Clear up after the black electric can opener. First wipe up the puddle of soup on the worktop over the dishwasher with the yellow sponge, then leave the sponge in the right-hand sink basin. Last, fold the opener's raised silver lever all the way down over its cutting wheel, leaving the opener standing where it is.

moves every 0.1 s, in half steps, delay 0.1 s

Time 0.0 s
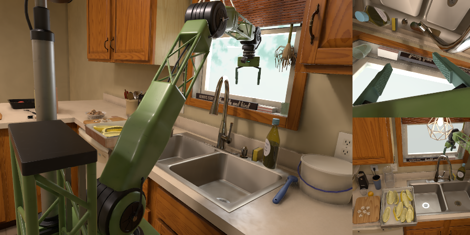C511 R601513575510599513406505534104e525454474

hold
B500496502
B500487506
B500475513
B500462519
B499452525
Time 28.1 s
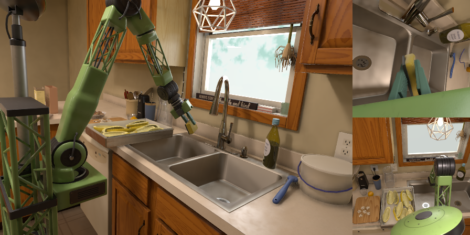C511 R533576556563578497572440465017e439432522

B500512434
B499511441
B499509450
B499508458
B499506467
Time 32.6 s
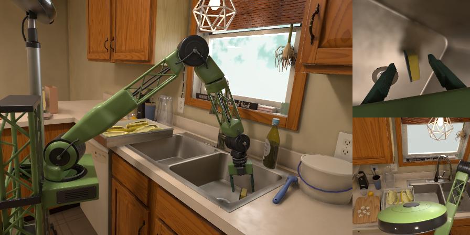C511 R591638506522597494594477476081e516480503

R479402456477468494500
R475394444471464492500
R469394442468462493485
R460396446468462493500
R452396450468462493500
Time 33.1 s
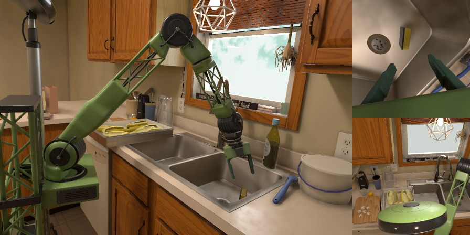C511 R584611494532593480595470511078e498462500

R441400459467462492500
R433406471468462493500
R421416487469460496500
R417428501471458497500
R419444515472460498500
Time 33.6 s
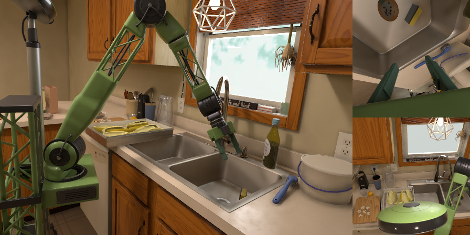C511 R567587487547583470581473552066e471443498

R425458521477462499500
R441474523481470499500
R456484518487478501500
R479494512494488501500
hold
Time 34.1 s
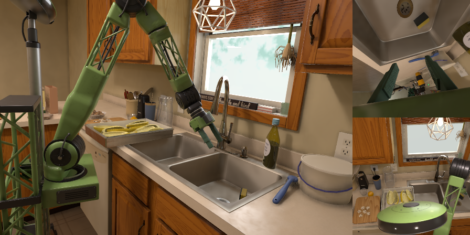C511 R551578492556577470563484576066e452434499

hold
hold
B500500501
B499504506
B497510515
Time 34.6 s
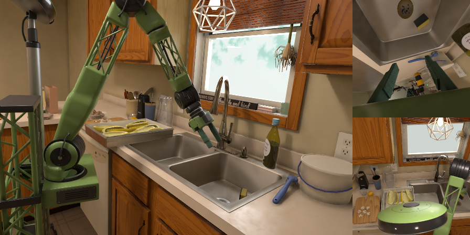C511 R550578492557577471562483577066e451433499

B496518526
B495525537
B493532547
B492539556
B494546564
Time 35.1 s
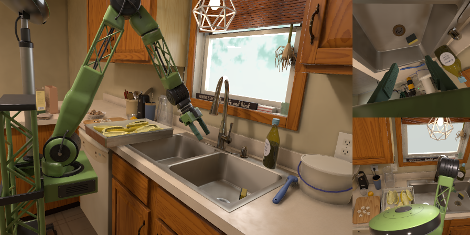C511 R540578524560577478552483584066e442433516

B496551570
B497555575
B500558578
B504559580
B507559581
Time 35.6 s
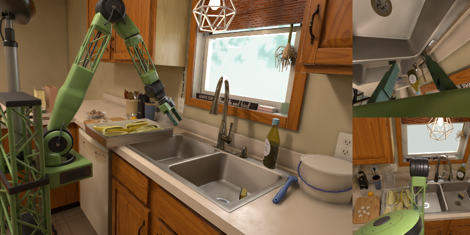C511 R507578592563577495528484595066e415433556

B511558580
B514555577
B515550572
R499498497 B517544566
R501500498500500500500 B517538559
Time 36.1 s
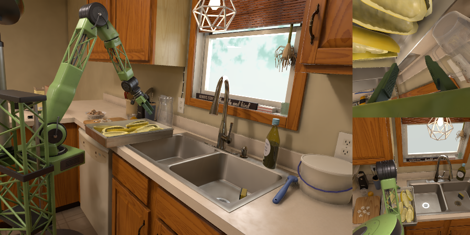C511 R459578657562577513500484599066e381433597

B515532551
B514525542
B511518532
B507512520
B504505509
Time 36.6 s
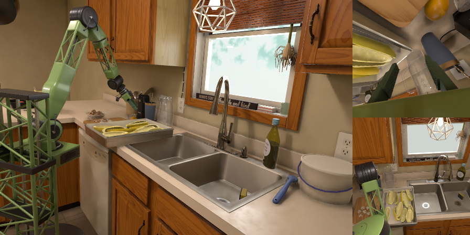C511 R428578689560577522484484597066e358433619

hold
hold
hold
hold
hold
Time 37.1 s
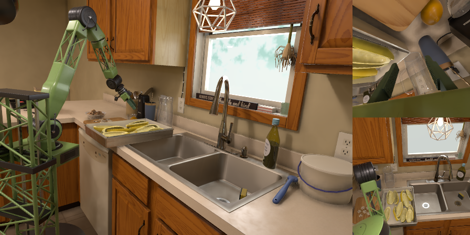C511 R427578690559577523483484597066e356433620

hold
hold
R497488525498492492500
R495472553498482482500
R492454579499474473500
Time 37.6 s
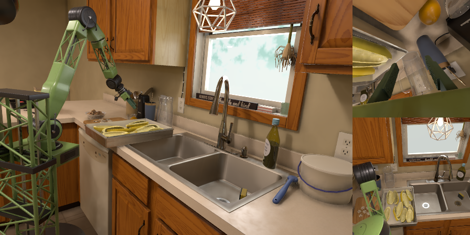C511 R427576694561575525479485597066e355433621

R491438591501470467500
R484430601504468462500
R478426603507466461500
R474428601508468464500
R473436593508472467500
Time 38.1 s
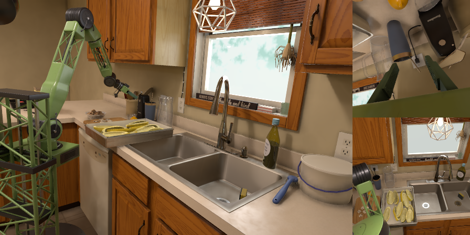C511 R422559719572553545450494586066e349434625

R475450575508476474500
R482464555507482483500
R491480528504490491500
hold
hold
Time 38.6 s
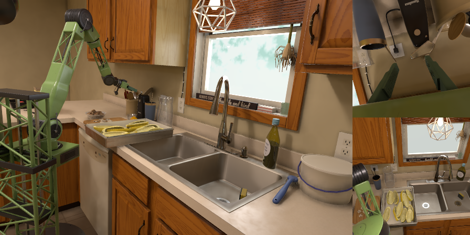C511 R418549733571538559436500577066e347435629

hold
hold
hold
hold
R501500498
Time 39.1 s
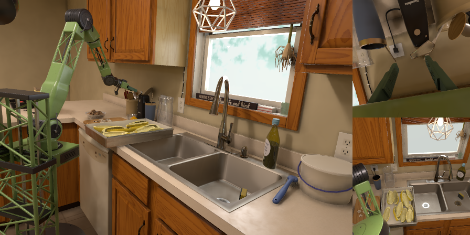C511 R418549733571538559436500577066e347435629

hold
hold
hold
R521492519500500500460
R544486538503502499460
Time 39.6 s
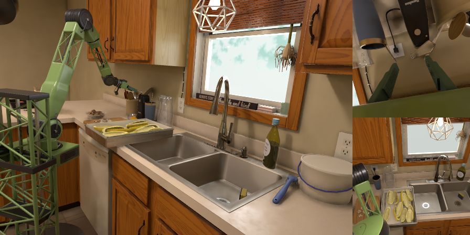C511 R418549733571538559436500577066e347435629

R557484548502502501460
R552484548500500500460
R550488544500500500462
R546500539
R531514526
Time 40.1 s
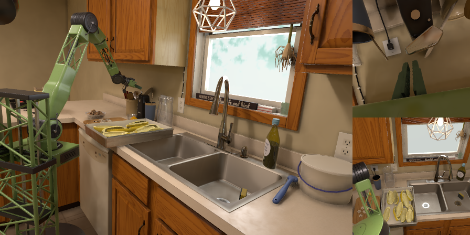C511 R432546745572538558437500578002e353438634

R516528511501500498500
R510534500
R508536491
R508540491
R506540495
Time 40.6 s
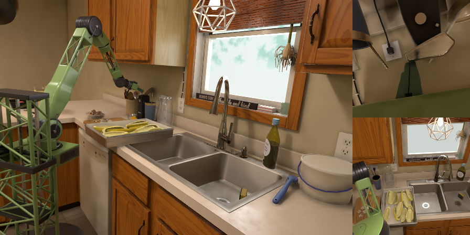C511 R436553747572537559437500578000e358442640

R502536497
R498532499
R496530502
R496526502
R496518502
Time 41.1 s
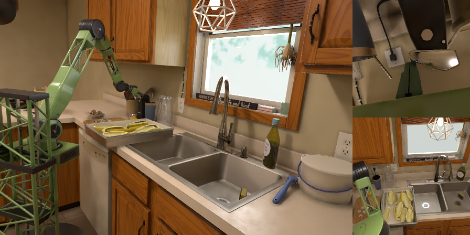C511 R437561746572537559437499578000e361446645

hold
hold
hold
R498490499
R498476496
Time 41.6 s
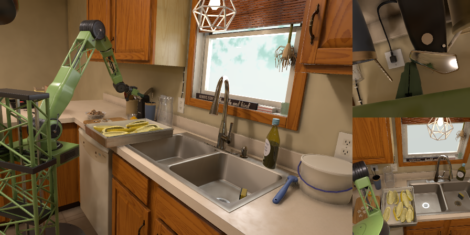C511 R437562746572537559437499578000e361446647

R487470487
R475472476500500500540
R455472459500500500540
R436472444500500500540
R424476434500500500540
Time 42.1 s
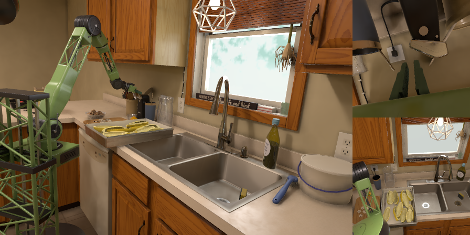C511 R430555740572537559437500578021e356441639

R423482435500500500540
R434488448499500502537
R453492463
R476496481
R492500494
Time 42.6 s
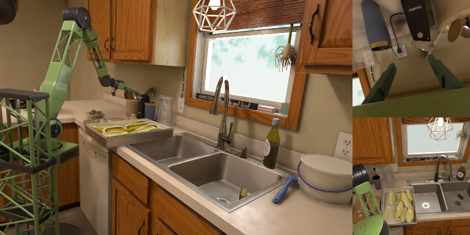C511 R413551726572537559437499578080e345434626

hold
hold
hold
hold
hold
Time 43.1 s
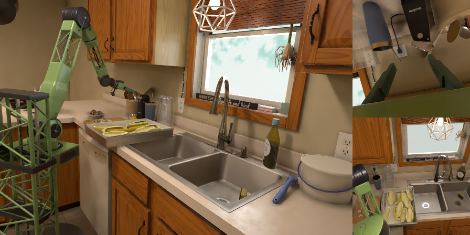C511 R413551726572537559437499578080e344433625

hold
hold
hold
hold
hold
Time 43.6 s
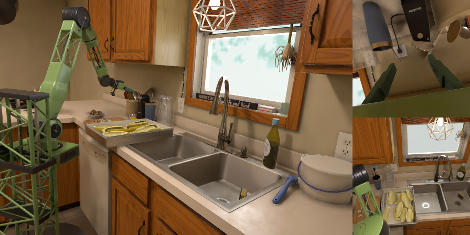C511 R413551726572537559437499578080e344433625

hold
hold
hold
hold
hold
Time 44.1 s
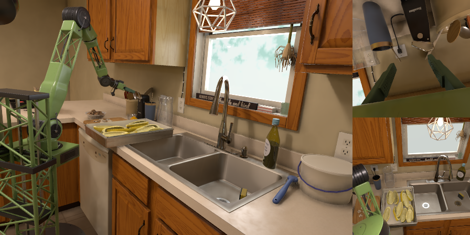C511 R413551726572537559437499578080e344433625

hold
hold
hold
hold
hold
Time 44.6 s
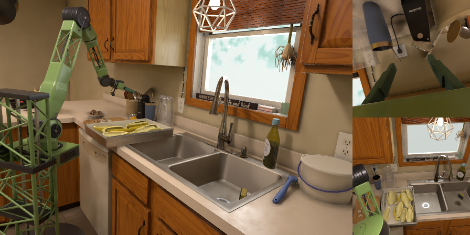C511 R413551726572537559437499578080e344433625

done
